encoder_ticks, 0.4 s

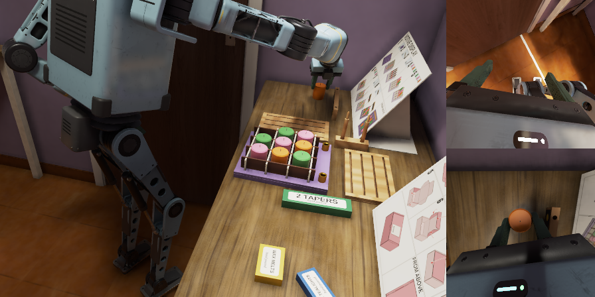R joints 80 36 -78 49 -89 57 -37, 644 -336 854, 28 26 -93, 70 -72 1, 46. L joints -36 8 -11 109 0 -25 3, 138 196 638, 52 -16 -84, -18 -98 7, 110. Torso joints 492. Base. Camera -601 -1012 1447, 60 57 -55, 70 -71 3
2963,2462,1156,2609,1031,2700,1626,46,1636,2139,1928,3284,2043,1759,2082,110,492,0,0,2048

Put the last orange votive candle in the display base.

2997,2512,1153,2702,1019,2737,1681,36,1635,2139,1929,3284,2043,1760,2082,110,492,0,0,2048
